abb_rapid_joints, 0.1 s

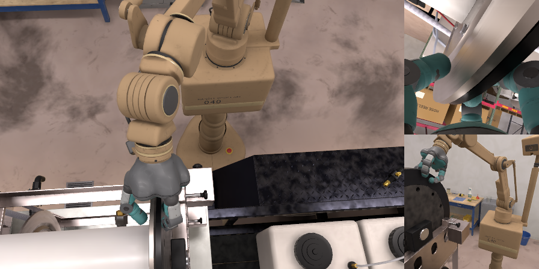R joints 24 27 70 18 52 -119, 706 -236 1786, 66 -2 -75, 2 100 0, 32, tips 0 -34 120, 20 11 115, -19 11 116. Torso joints 514. Camera 802 -186 2374, -38 6 -92, 9 100 3
MoveAbsJ [23.6,27.2,69.9,18.3,52.2,-118.6], vmax, fine, tool0;
g_MoveTo 31.6;
Set_thumb [0.0,-33.6,119.6];
Set_index [19.6,11.3,115.1];
Set_middle [-19.4,11.2,115.6];
Set_torso [514.1];

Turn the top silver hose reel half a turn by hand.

MoveAbsJ [23.7,26.9,70.3,18.6,52.1,-118.9], vmax, fine, tool0;
g_MoveTo 56.0;
Set_thumb [0.0,-43.6,119.6];
Set_index [34.6,20.3,118.1];
Set_middle [-35.4,20.2,118.6];
